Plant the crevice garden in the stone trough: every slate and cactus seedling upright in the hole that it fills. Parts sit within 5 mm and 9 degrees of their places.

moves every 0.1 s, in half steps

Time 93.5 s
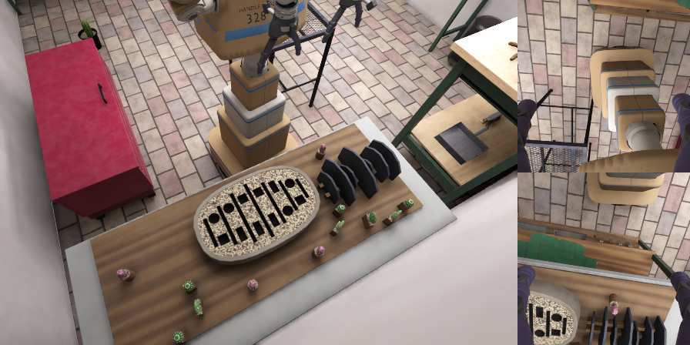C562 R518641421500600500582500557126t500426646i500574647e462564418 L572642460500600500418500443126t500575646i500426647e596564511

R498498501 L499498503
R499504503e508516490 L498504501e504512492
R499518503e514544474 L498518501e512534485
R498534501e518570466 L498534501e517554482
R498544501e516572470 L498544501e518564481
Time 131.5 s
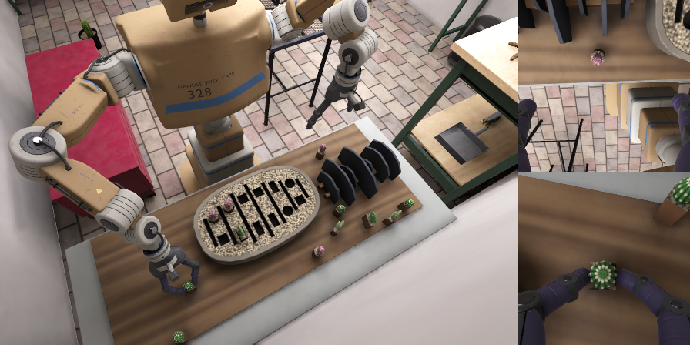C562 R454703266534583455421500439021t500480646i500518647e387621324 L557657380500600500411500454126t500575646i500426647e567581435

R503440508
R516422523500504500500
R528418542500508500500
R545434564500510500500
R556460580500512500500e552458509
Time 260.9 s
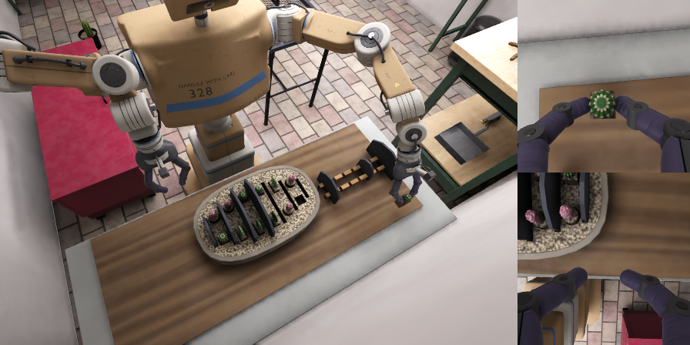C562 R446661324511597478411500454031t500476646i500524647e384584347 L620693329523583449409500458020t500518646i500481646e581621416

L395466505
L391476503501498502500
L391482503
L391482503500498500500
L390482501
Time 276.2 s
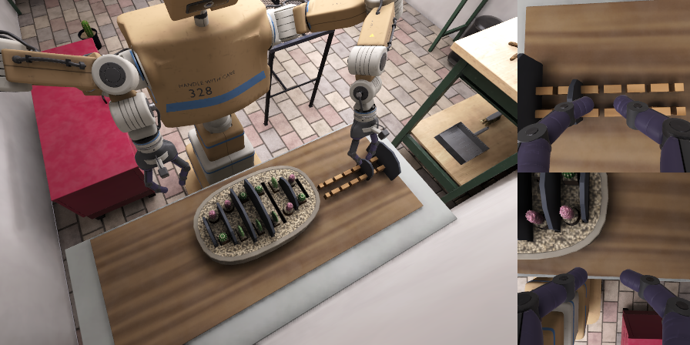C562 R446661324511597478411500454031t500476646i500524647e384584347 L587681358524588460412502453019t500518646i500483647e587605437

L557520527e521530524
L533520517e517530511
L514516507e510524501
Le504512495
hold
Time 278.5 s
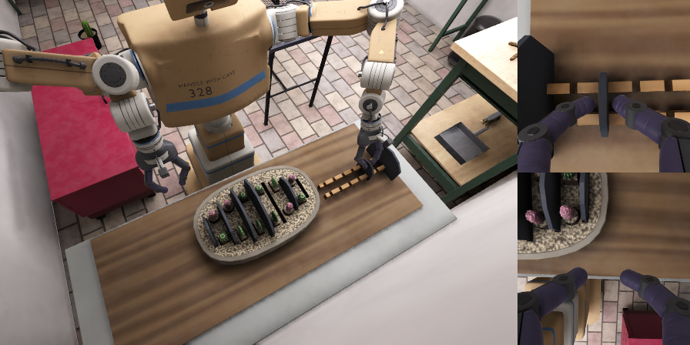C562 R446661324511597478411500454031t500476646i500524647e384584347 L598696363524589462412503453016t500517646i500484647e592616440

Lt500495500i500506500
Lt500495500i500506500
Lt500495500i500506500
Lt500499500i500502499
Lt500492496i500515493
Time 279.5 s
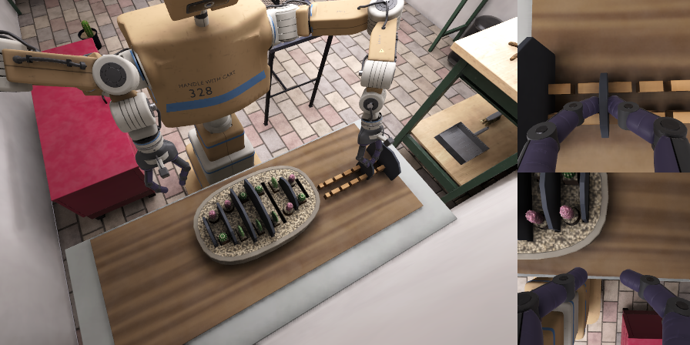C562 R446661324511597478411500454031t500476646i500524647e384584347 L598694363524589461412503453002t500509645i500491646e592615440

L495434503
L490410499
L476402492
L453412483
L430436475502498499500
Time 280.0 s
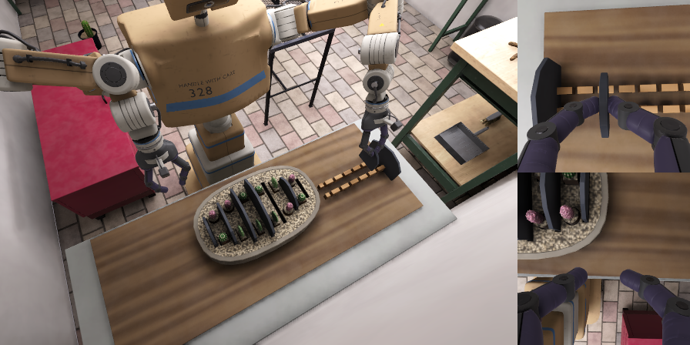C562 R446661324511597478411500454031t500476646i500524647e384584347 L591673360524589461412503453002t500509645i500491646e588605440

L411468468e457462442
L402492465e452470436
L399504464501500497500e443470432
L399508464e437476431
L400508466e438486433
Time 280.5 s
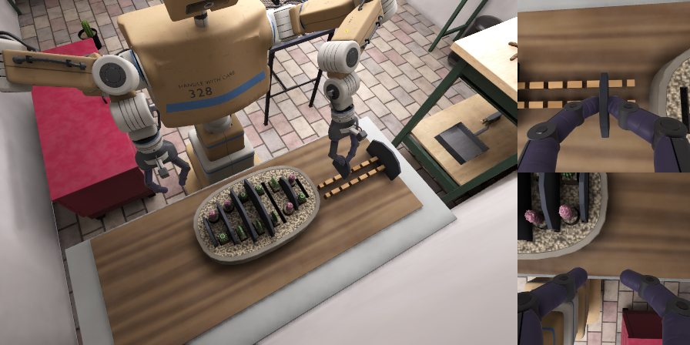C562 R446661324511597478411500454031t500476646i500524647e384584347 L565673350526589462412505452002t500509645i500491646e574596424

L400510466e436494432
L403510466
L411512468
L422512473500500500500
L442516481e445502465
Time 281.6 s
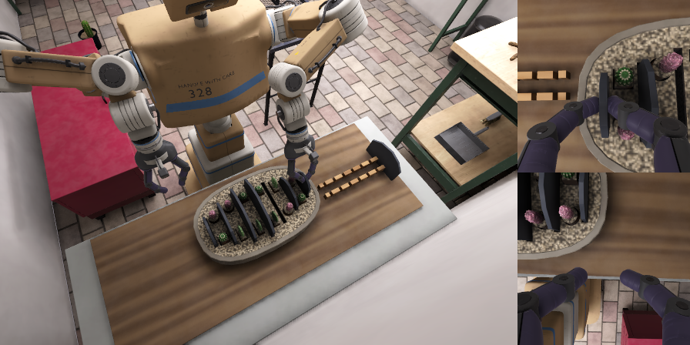C562 R446661324511597478411500454031t500476646i500524647e384584347 L538679340526589463412505452002t500509645i500491646e551596405

L504498502
L507500503498500501500
L505504504
L503510505
L502516503
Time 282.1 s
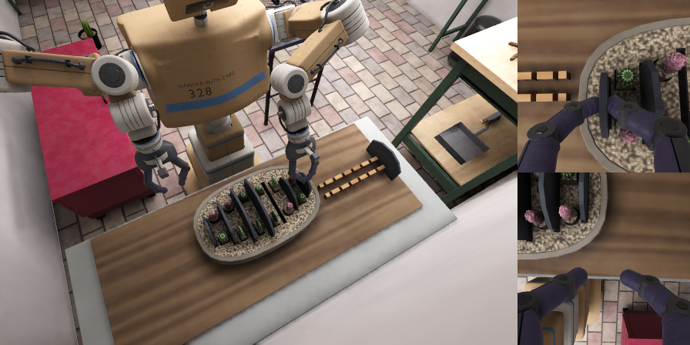C562 R446661324511597478411500454031t500476646i500524647e384584347 L539681340525589462412504452002t500509645i500491646e552597405

L501522502
L499526503
L501524504
L501514504
L501504504
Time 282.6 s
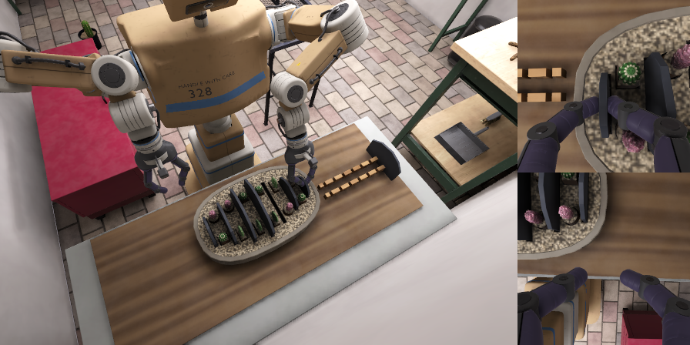C562 R446661324511597478411500454031t500476646i500524647e384584347 L539687340525589462412504452001t500509645i500491646e553600403

hold
hold
hold
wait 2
L504498502
L505498504
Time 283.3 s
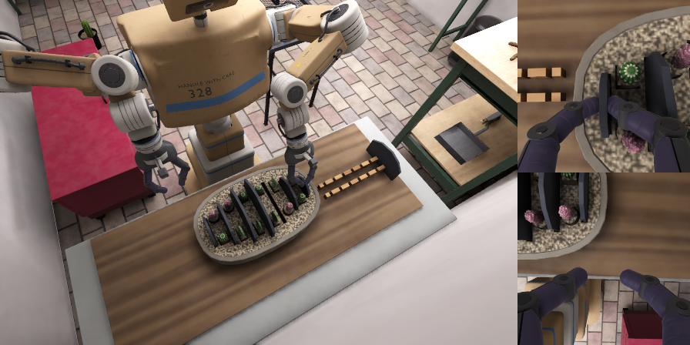C562 R446661324511597478411500454031t500476646i500524647e384584347 L539688340525589462412504452001t500509645i500491646e553600403

hold
hold
hold
Lt500489495i500518492
Lt500501500i500501500
Lt500502500i500498500
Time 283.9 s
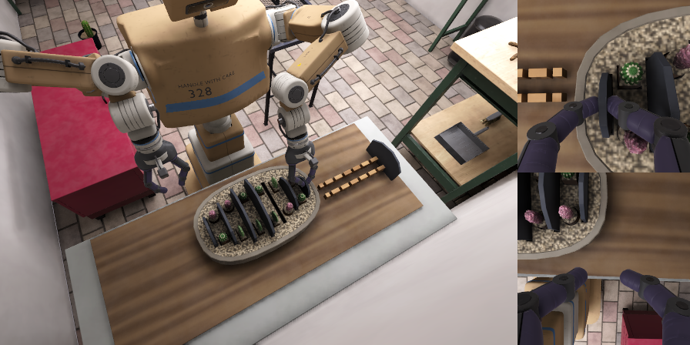C562 R446661324511597478411500454031t500476646i500524647e384584347 L540688340525589462412504452003t500510646i500490647e553600403

L499496503t500504500i500496500
Lt500506500i500493499
Lt500506500
Lt500503500i500496500
hold
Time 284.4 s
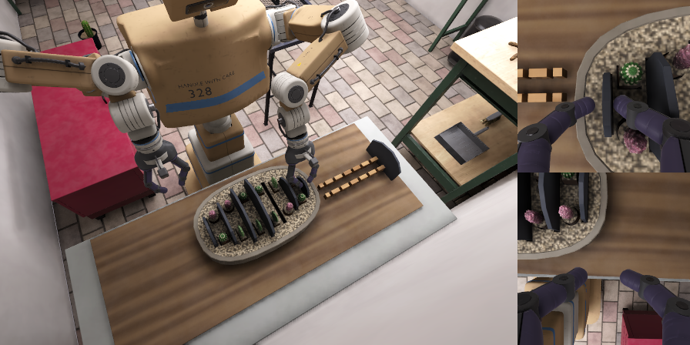C562 R446661324511597478411500454031t500476646i500524647e384584347 L539687340525589462412504452018t500518646i500484646e553600403

L501484504
L502460503
L513436508
L530424516497500499500
L554436527
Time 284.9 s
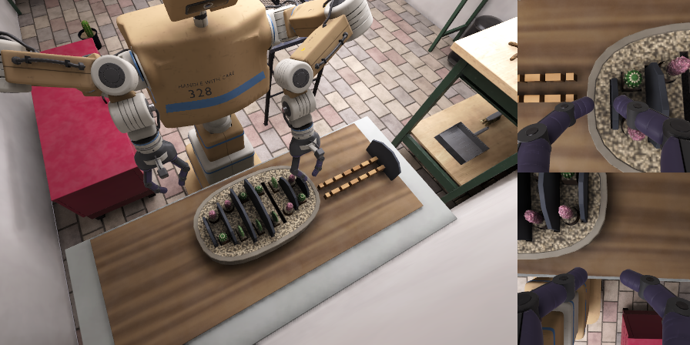C562 R445661324511597478411500454031t500476646i500524647e384584347 L541678341525589462412504452018t500518646i500483647e555594409

L577466535494500499500
L590490541492500496500
L592506544492500496500e565508558
L592512544492500496500
L592512544492500496500
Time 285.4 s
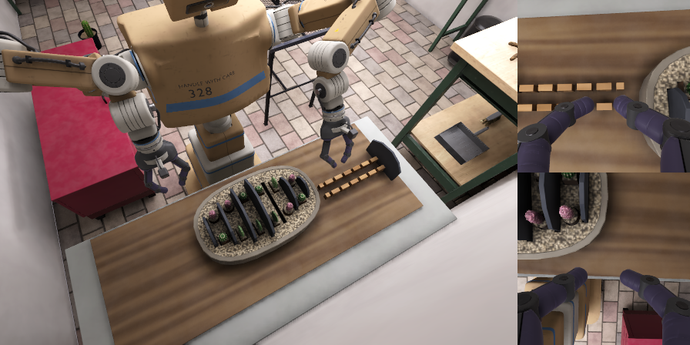C562 R446661324511597478411500454031t500476646i500524647e384584347 L566673352528585455412503452018t500518646i500483647e573594425

L592512544491500497500
L591512543489500495500
L591514543491500494500e559552574
L591514543492500496500
L590512541492500496500
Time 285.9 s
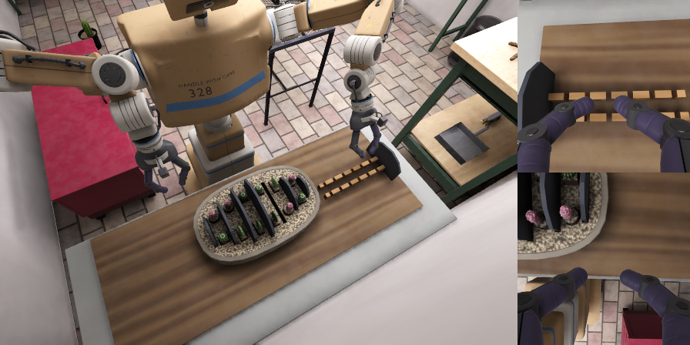C562 R446661324511597478411500454031t500476646i500524647e384584347 L591677362530580448412502452018t500518646i500483647e590606446

L588512542492500496500e534564576
L582510539492498496500
L574508535493500497500
L557506527496500498500
L539504519
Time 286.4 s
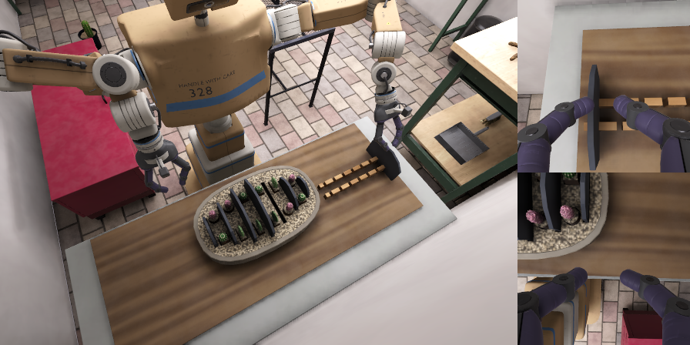C562 R446661324511597478411500454031t500476646i500524647e384584347 L613680372532576444412502452018t500518646i500483647e596619464

L522500512
L508498504499500498500
hold
L496496501
hold
hold
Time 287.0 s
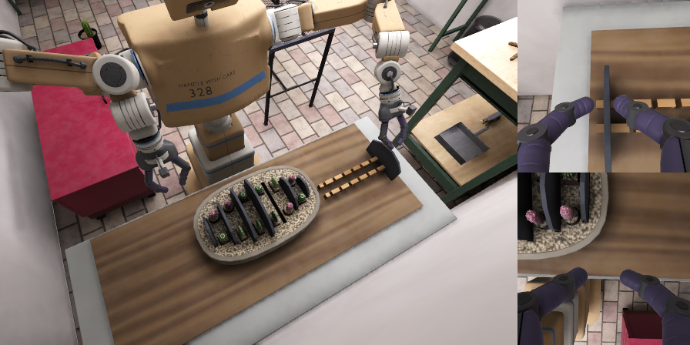C562 R446661324511597478411500454031t500476646i500524647e384584347 L616681373533576443412502452018t500518646i500483647e596621466

hold
L493496500
hold
hold
hold
L497518499
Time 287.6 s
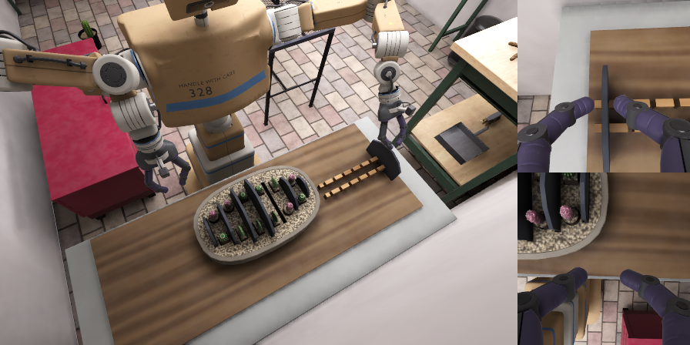C562 R446661324511597478411500454031t500476646i500524647e384584347 L615681373533576443412502452018t500518646i500483647e596621466

L498540497
L499542498
L498534501
L497518502499500498500
hold
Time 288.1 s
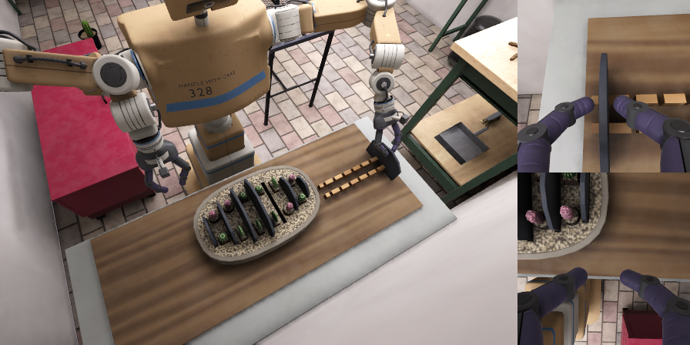C562 R446661324511597478411500454031t500476646i500524647e384584347 L616691372533575443412502452018t500518646i500483647e596624465

hold
hold
Lt500496500i500505500
hold
Lt500496500i500505500
Lt500496500i500505500
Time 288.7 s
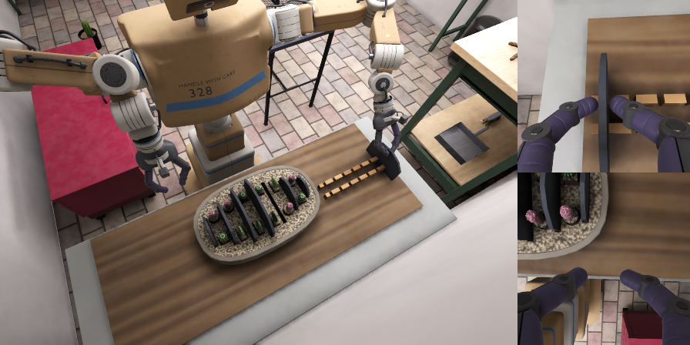C562 R446661324511597478411500454031t500476646i500524647e384584347 L616691372533575443412503452011t500514646i500487647e596624465

Lt500496500i500505500
Lt500496501i500506500
Lt500497499i500507497
Lt500488494i500519490
Lt500480488i500530481
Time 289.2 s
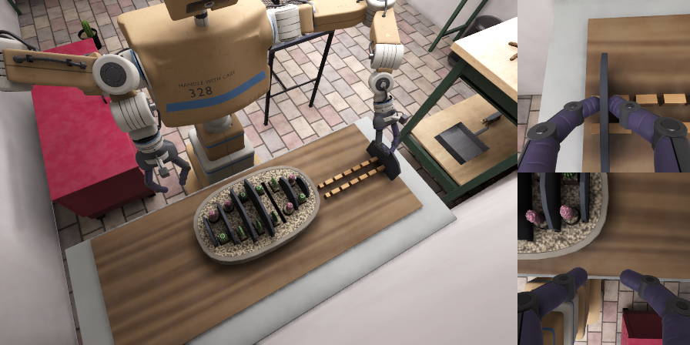C562 R446661324511597478411500454031t500476646i500524647e384584347 L616691372533575443412503452003t500510646i500491647e596624465

Lt500478487i500532479
L498484501t500478488i500532480
L498460501
L497430499
L496406501
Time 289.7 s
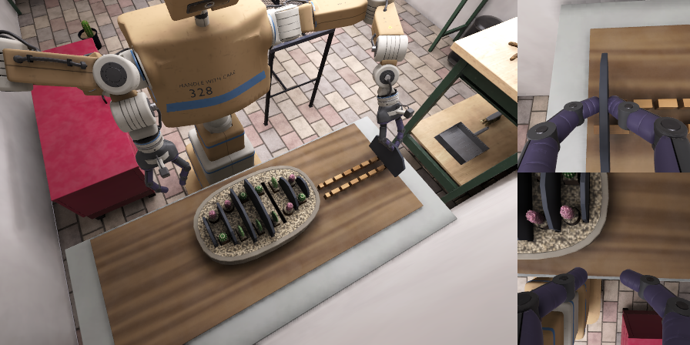C562 R446661324511597478411500454031t500476646i500524647e384584347 L616681372533575443412502452001t500509645i500491646e596622466

L496394501
L496390501
L498400501
L498412501
L497426499
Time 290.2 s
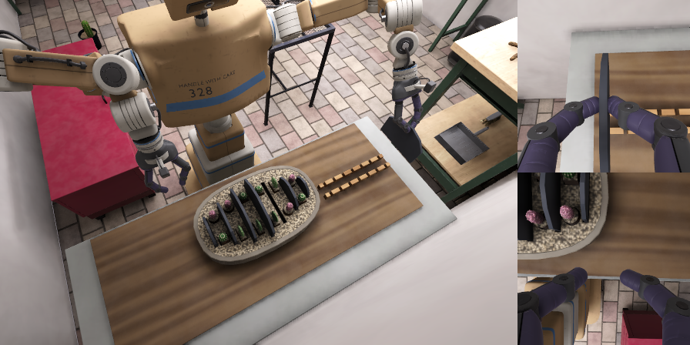C562 R446661324511597478411500454031t500476646i500524647e384584347 L616656372533575443412502452001t500509645i500491646e594612464

L496446501e488468489
L497466502
L497484502
hold
hold
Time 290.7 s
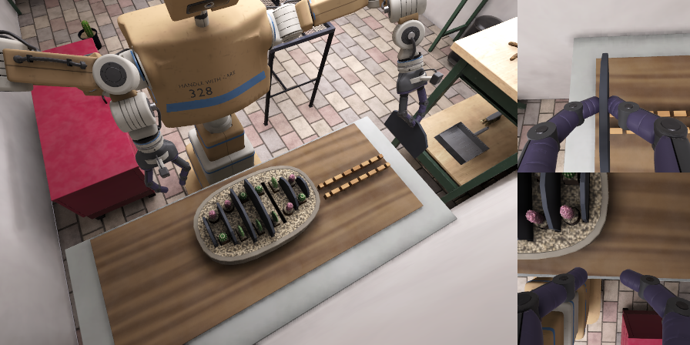C562 R446661324511597478411500454031t500476646i500524647e384584347 L616651372533575443412502452001t500509645i500491646e592608464

hold
hold
B500496500
B500485500
B500473500
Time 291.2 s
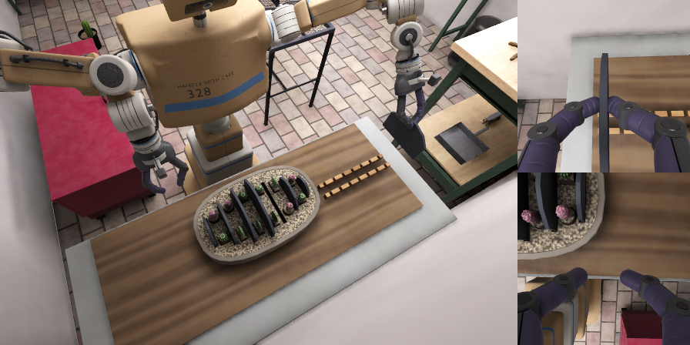C562 R443660322511597478411499454031t500476646i500524647e382584346 L613651371533575443412502452001t500509645i500491646e589608462

L488490496 B500469500
B500476500
hold
hold
hold
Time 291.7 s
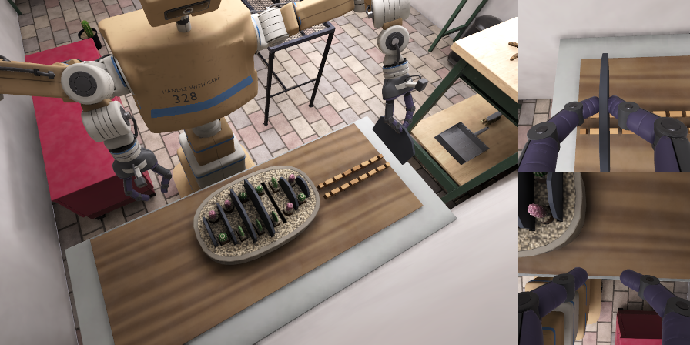C562 R436661319511597478411500454031t500476646i500524647e374584342 L605651367533575443413502452001t500509645i500491646e581608458

hold
hold
hold
hold
hold
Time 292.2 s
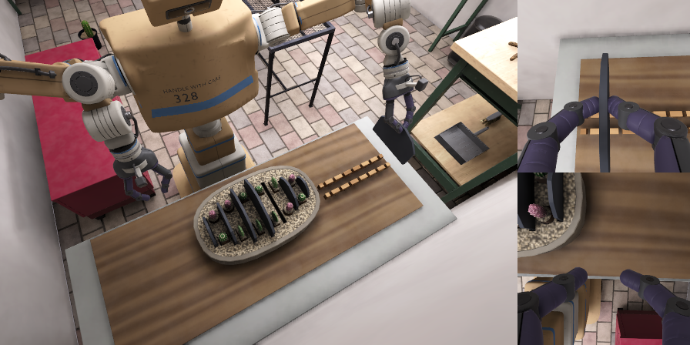C562 R435661318511597478411500454031t500476646i500524647e374584342 L605651367533575443412503452001t500509645i500491646e581608458

hold
hold
L470492491
L442490478
L421488469
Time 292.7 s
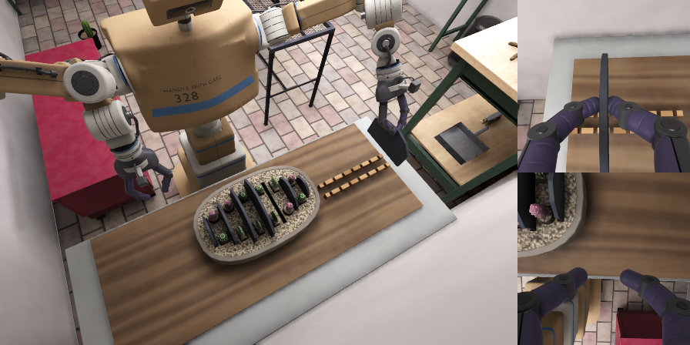C562 R435661318511597478411500454031t500476646i500524647e374584342 L597650363534575443412503452001t500509645i500491646e580606456

L407488461e475452452
L401490460e466444446
L400488461e462448439
L401488460500500500500e452450436
L401488460e443448437
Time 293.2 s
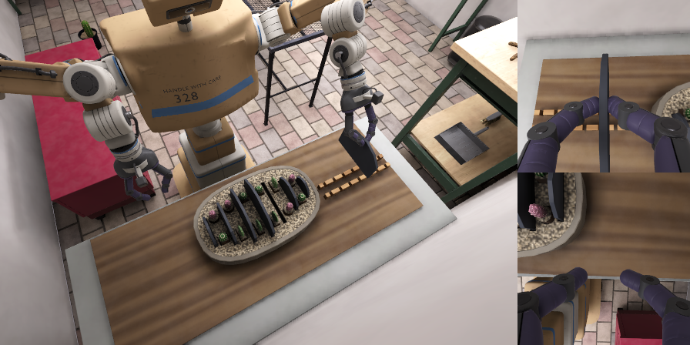C562 R435661318511597478411500454031t500476646i500524647e374584342 L572648352534575444413503451001t500509645i500491646e571593441

L401488460e439454435
L401488460500500500500e436460432
L401488460e424460437
L402488462e419466444
L402486462e418476442
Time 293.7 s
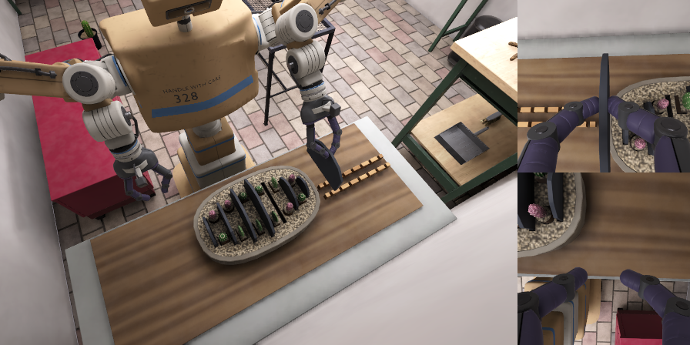C562 R435661318511597478411500454031t500476646i500524647e374584342 L545646341535575444413504451001t500509645i500491646e552581425

L404488461500500500500
L404492461
L405498462
L412518465e418506454
L422542470e421514457
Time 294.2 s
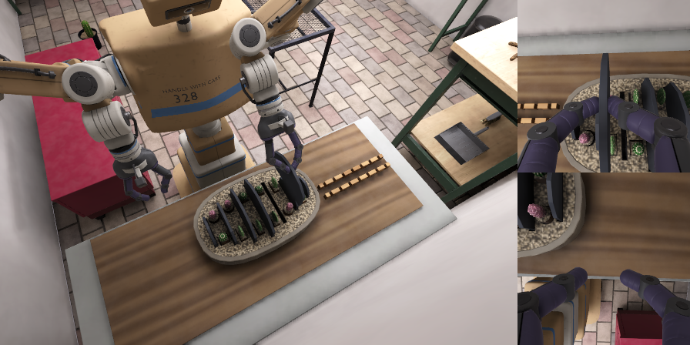C562 R435661318511597478411500454031t500476646i500524647e374584342 L520649330535576445413504451001t500509645i500491646e529580411

L448570480e448528455
L474586491
L493584500
L498572504e505542461
L501552504
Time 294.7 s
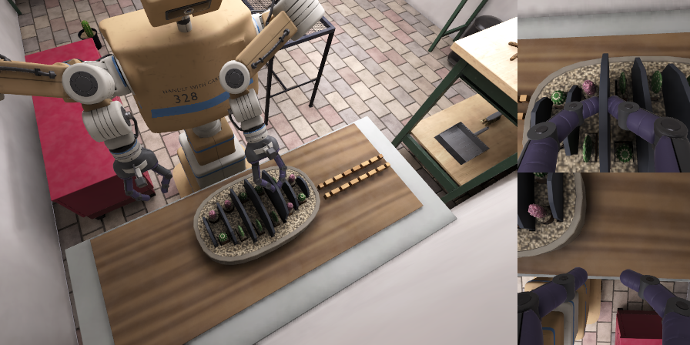C562 R435661318511597478411500454031t500476646i500524647e374584342 L514670328535576444413504451001t500509645i500491646e522589400

L501534504
L501516504
hold
hold
hold
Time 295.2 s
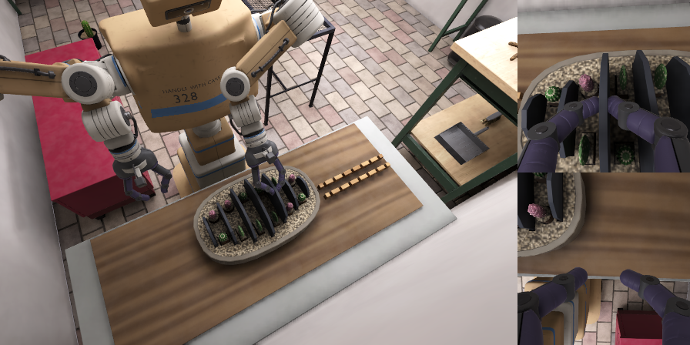C562 R435661318511597478411500454031t500476646i500524647e374584342 L514674328535575444413504451001t500509645i500491646e523592397

hold
L501496504
L503496505
L504496507
hold
hold
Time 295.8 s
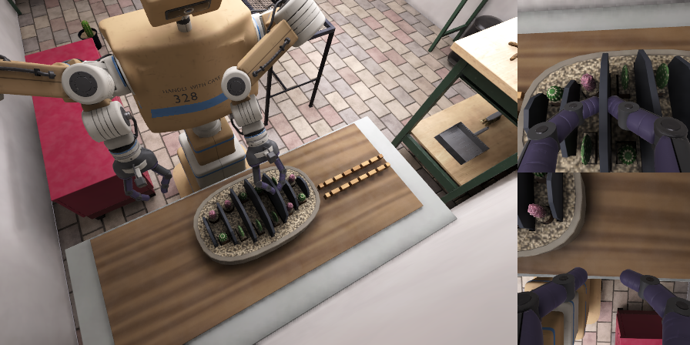C562 R435661318511597478411500454031t500476646i500524647e374584342 L515674328535575444413504451001t500509645i500491646e523591397

hold
L501498504499498498500
L499502506
L499506506
L501512504
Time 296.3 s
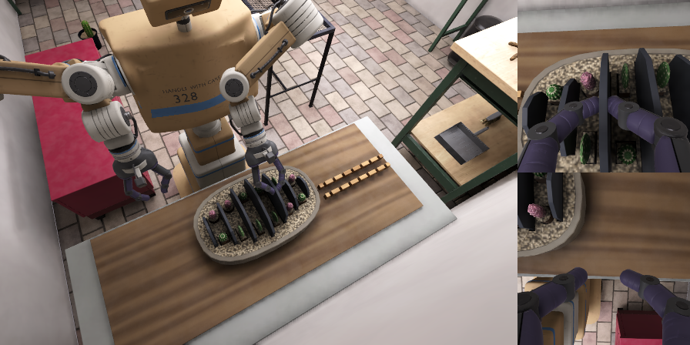C562 R435661318511597478411500454031t500476646i500524647e374584342 L514675328536575444413504450001t500509645i500491646e522592397

L502518503
L502524503
L499524503
L499518503
L501508504
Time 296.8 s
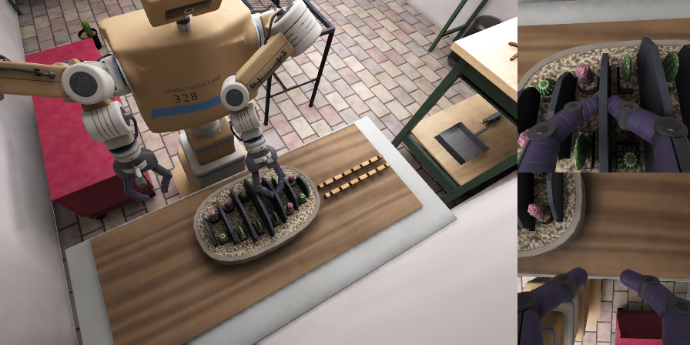C562 R435661318511597478411500454031t500476646i500524647e374584342 L515681328536575444413504450001t500509645i500491646e522596394

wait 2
L499498503t500483491i500525486
L499496503t500494497i500509496
Lt500501500i500499500
L502496503t500503500i500497500
Lt500503500i500497500
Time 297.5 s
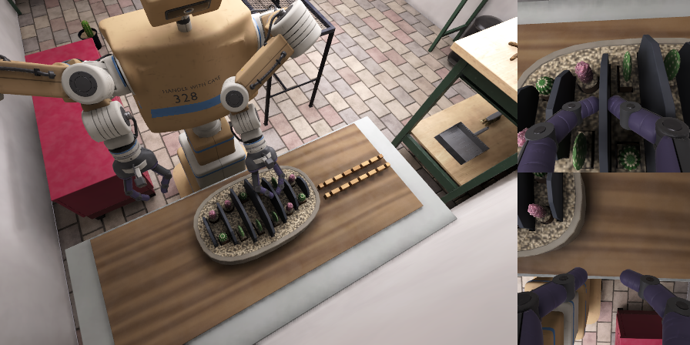C562 R435661318511597478411500454031t500476646i500524647e374584342 L514682328536575444413504450006t500512646i500489647e522596394

hold
hold
Li500498500
L501492504t500501500
L500470507
L501446512
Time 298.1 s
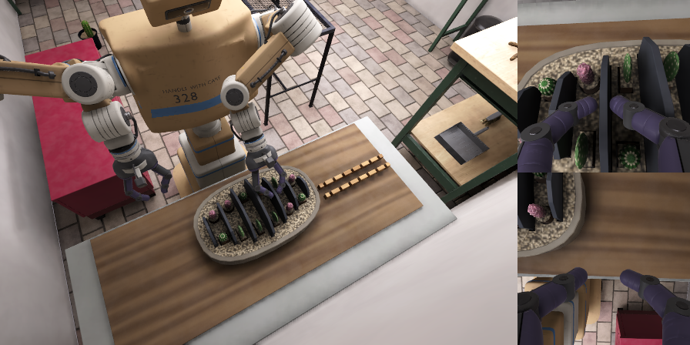C562 R435661318511597478411500454031t500476646i500524647e374584342 L515679329536575444413504450012t500514645i500486647e522595395

L500426532
L500416553
L499420570e507434568
L497428579e500434575
L497440574e504448567
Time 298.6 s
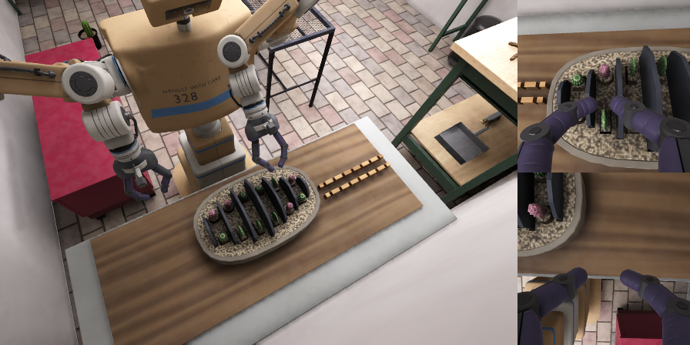C562 R435661318511597478411500454031t500476646i500524647e374584342 L514660342535575444413504451012t500514646i500486647e525579410

L498448566e509462557
L501464548e508476540
L501474533
L499484517
L500494507
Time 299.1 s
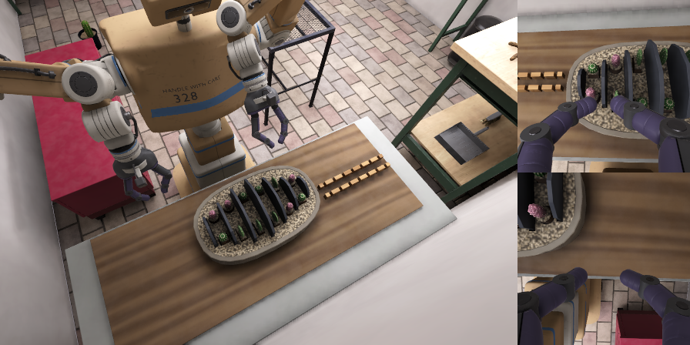C562 R435661318511597478411500454031t500476646i500524647e374584342 L514651353536575444413504451012t500514646i500486647e526572421

hold
hold
L501498504
hold
hold
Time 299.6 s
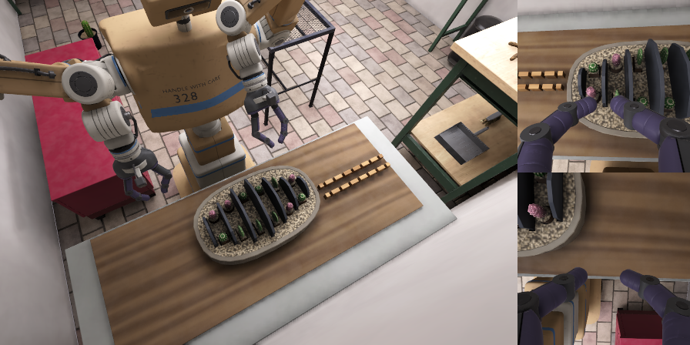C562 R435661318511597478411500454031t500476646i500524647e374584342 L514651353536575444413504450012t500514646i500486647e526572421

hold
hold
hold
hold
hold
